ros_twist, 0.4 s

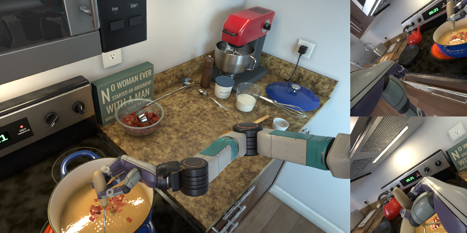R 674 -161 216, 80 56 -22, 59 -80 8, 18, tips 15 28 122, 21 61 122, 5 60 123, -12 58 119, -27 59 108. L 499 148 235, 0 0 -100, -100 0 0, 93, tips 15 10 122, 21 -103 119, 4 -105 123, -13 -106 119, -28 -102 98. Camera 529 176 713, -4 -77 -63, -100 -1 6

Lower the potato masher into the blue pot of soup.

right_twist: {linear: {x: -0.001, y: -0.004, z: 0.000}, angular: {x: 0.00, y: 0.00, z: 0.00}}
right_gripper: {position: 0.003}
right_thumb: {thumb_x: 0.000, thumb_y: 0.000, thumb_z: 0.000}
right_index: {index_x: 0.000, index_y: 0.000, index_z: 0.000}
right_middle: {middle_x: 0.000, middle_y: 0.000, middle_z: 0.000}
right_ring: {ring_x: 0.000, ring_y: 0.000, ring_z: 0.000}
right_little: {little_x: 0.000, little_y: 0.000, little_z: 0.000}
left_twist: {linear: {x: 0.000, y: -0.001, z: 0.000}, angular: {x: 0.00, y: 0.00, z: 0.00}}
left_gripper: {position: 0.093}
left_thumb: {thumb_x: 0.000, thumb_y: 0.000, thumb_z: 0.000}
left_index: {index_x: 0.000, index_y: 0.000, index_z: 0.000}
left_middle: {middle_x: 0.000, middle_y: 0.000, middle_z: 0.000}
left_ring: {ring_x: 0.000, ring_y: 0.000, ring_z: 0.000}
left_little: {little_x: 0.000, little_y: 0.000, little_z: 0.000}
